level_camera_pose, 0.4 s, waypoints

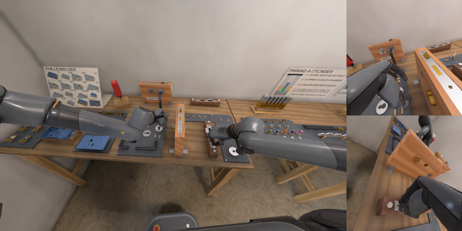R 220 543 330, 12 99 7, -83 6 55, 0, tips 16 37 123, 24 49 124, 6 56 125, -13 41 62. L -47 483 421, 38 92 7, 14 2 -99, 25, tips 16 -18 123, 26 -75 125, 6 -44 74, -13 -40 67. Base. Camera 613, 0 71 70, 100 0 0
R555636332512599507417506555000t500500500i500500500m500500500r500500500 L488621355538592507514502401025t500500500i500500500m500500500r500500500 B500500500

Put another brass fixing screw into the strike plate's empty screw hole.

R555637333512599507417506555000t500503499i500503500m500498499 L488621355538592507514502401026
